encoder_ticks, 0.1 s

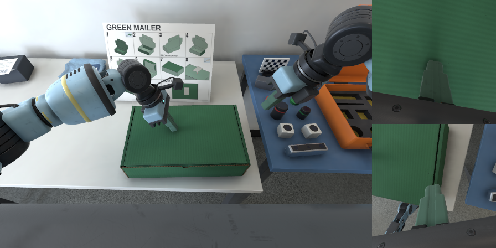R joints 96 55 -72 117 86 -82 40, 462 -211 1024, 16 25 -95, 35 -92 -18, 0. L joints 82 27 -74 90 85 -75 -33, 482 41 894, -11 -42 -90, -99 3 10, 0. Torso joints 468. Base. Head 0 54. Camera 146 0 1377, 58 0 -81, 0 -100 0
3140,2679,1230,3376,3029,1110,2506,0,2981,2355,1209,3070,3017,1192,1667,0,468,0,0,2048,2049,2665

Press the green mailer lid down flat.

3140,2679,1230,3376,3029,1110,2506,0,2979,2354,1207,3067,3016,1194,1665,0,468,0,0,2048,2049,2663
